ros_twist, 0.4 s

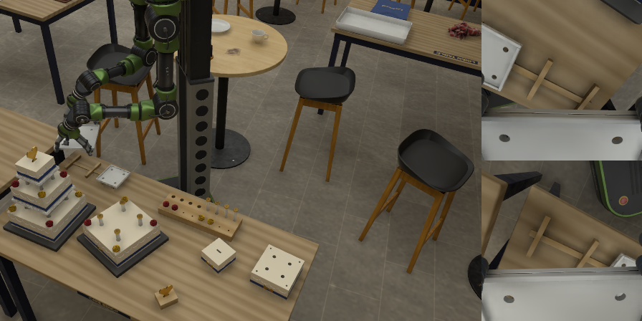R 432 -39 919, 2 6 -100, -98 22 -1, 126, tips 0 -74 145, 12 73 147, -12 73 147. L 488 152 917, -2 -7 -100, 93 -36 1, 126, tips 0 74 145, 12 -73 147, -12 -73 147. Base. Camera 478 1847 2293, -33 -68 -66, -93 37 7

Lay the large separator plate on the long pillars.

right_twist: {linear: {x: 0.000, y: 0.000, z: 0.000}, angular: {x: 0.00, y: 0.00, z: 0.00}}
right_gripper: {position: 0.126}
right_thumb: {thumb_x: 0.000, thumb_y: 0.000, thumb_z: 0.000}
right_index: {index_x: 0.000, index_y: 0.000, index_z: 0.000}
right_middle: {middle_x: 0.000, middle_y: 0.000, middle_z: 0.000}
left_twist: {linear: {x: 0.000, y: 0.000, z: 0.000}, angular: {x: 0.00, y: 0.00, z: 0.00}}
left_gripper: {position: 0.126}
left_thumb: {thumb_x: 0.000, thumb_y: 0.000, thumb_z: 0.000}
left_index: {index_x: 0.000, index_y: 0.000, index_z: 0.000}
left_middle: {middle_x: 0.000, middle_y: 0.000, middle_z: 0.000}
cmd_vel: {linear: {x: 0.000, y: 0.000}, angular: {z: 0.093}}
